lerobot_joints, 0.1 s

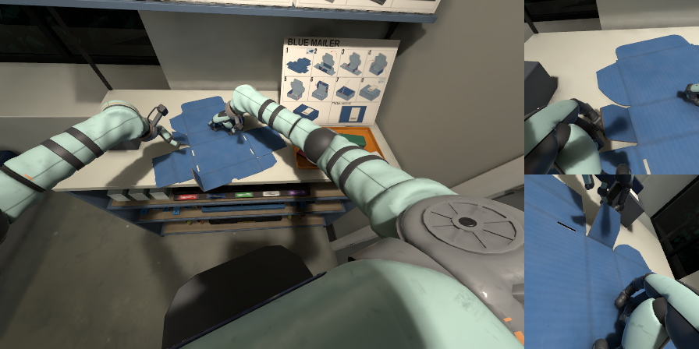R joints 63 25 -38 52 85 -66 -13, 650 -95 1, 0 0 -100, 61 79 0, 29, tips 13 11 90, 13 68 91, 5 37 63. L joints 72 38 -64 76 82 -68 103, 614 67 46, -17 -54 -83, -89 -28 36, 30, tips 13 -10 91, 13 -68 92, 5 -37 62. Torso joints 223. Base. Camera 137 -28 531, 46 -23 -86, -37 -93 6
{"right_j1.pos": 63.3, "right_j2.pos": 24.5, "right_j3.pos": -38.0, "right_j4.pos": 51.8, "right_j5.pos": 85.4, "right_j6.pos": -66.0, "right_j7.pos": -12.6, "right_grip.pos": 36, "right_thumb_x.pos": 12.6, "right_thumb_y.pos": 10.7, "right_thumb_z.pos": 90.4, "right_index_x.pos": 13.1, "right_index_y.pos": 67.6, "right_index_z.pos": 91.0, "right_middle_x.pos": 5.3, "right_middle_y.pos": 36.9, "right_middle_z.pos": 62.5, "left_j1.pos": 71.6, "left_j2.pos": 38.5, "left_j3.pos": -63.6, "left_j4.pos": 75.8, "left_j5.pos": 82.2, "left_j6.pos": -68.1, "left_j7.pos": 102.5, "left_grip.pos": 37, "left_thumb_x.pos": 13.1, "left_thumb_y.pos": -10.5, "left_thumb_z.pos": 90.6, "left_index_x.pos": 12.8, "left_index_y.pos": -68.4, "left_index_z.pos": 91.7, "left_middle_x.pos": 5.3, "left_middle_y.pos": -36.8, "left_middle_z.pos": 62.5, "t1.pos": 223.2, "forward.pos": 0.0, "left.pos": 0.0, "turn_left.pos": 0.0}

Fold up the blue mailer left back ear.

{"right_j1.pos": 63.0, "right_j2.pos": 24.2, "right_j3.pos": -37.9, "right_j4.pos": 51.0, "right_j5.pos": 85.4, "right_j6.pos": -65.3, "right_j7.pos": -13.7, "right_grip.pos": 37, "right_thumb_x.pos": 13.4, "right_thumb_y.pos": 9.8, "right_thumb_z.pos": 90.4, "right_index_x.pos": 13.0, "right_index_y.pos": 67.9, "right_index_z.pos": 91.3, "right_middle_x.pos": 5.3, "right_middle_y.pos": 37.2, "right_middle_z.pos": 62.2, "left_j1.pos": 74.1, "left_j2.pos": 37.0, "left_j3.pos": -64.7, "left_j4.pos": 75.4, "left_j5.pos": 82.7, "left_j6.pos": -67.3, "left_j7.pos": 99.3, "left_grip.pos": 37, "left_thumb_x.pos": 13.6, "left_thumb_y.pos": -10.5, "left_thumb_z.pos": 90.6, "left_index_x.pos": 12.8, "left_index_y.pos": -67.9, "left_index_z.pos": 91.5, "left_middle_x.pos": 5.3, "left_middle_y.pos": -37.1, "left_middle_z.pos": 62.1, "t1.pos": 222.9, "forward.pos": 0.0, "left.pos": 0.0, "turn_left.pos": 0.0}
